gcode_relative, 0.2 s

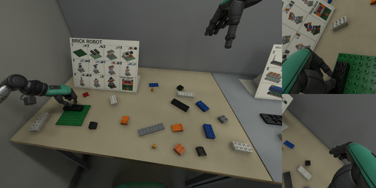R 492 -268 365, 0 0 -100, 100 0 0, 96, tips 15 -12 123, 21 106 124, 4 106 125, -13 107 122, -28 104 102. L 501 346 43, 2 -1 -100, -64 77 -3, 0, tips 15 -39 124, 16 -60 126, 7 -44 74, -10 -40 66, -22 -39 60. Base. Head -2 40. Camera 125 -4 481, 71 -3 -71, -4 -100 0

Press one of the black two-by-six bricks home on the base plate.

T2 G91 G1 X0.4 Y-4.1 Z7.8 A0.0 B0.0 C0.0 S9.3
T2 M100 (thumb) 0.1 7.6 -0.7
T2 M100 (index) 0.3 -5.3 -0.9
